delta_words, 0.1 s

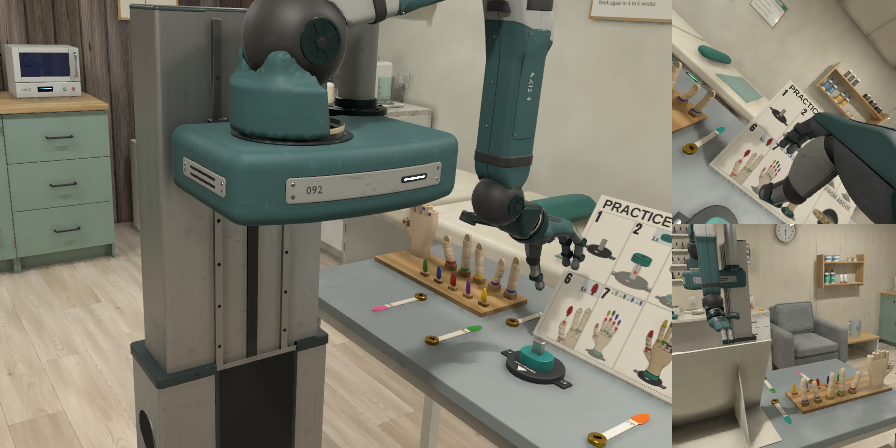R 393 412 1064, 30 93 20, 78 -36 52, 60, tips 15 9 124, 21 84 126, 4 84 126. Base. Camera 587, 1 31 95, 100 -5 0

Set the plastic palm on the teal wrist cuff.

R right 4 up 21 away 7 tipaway 3 ccw 1 tipright 4t500499500
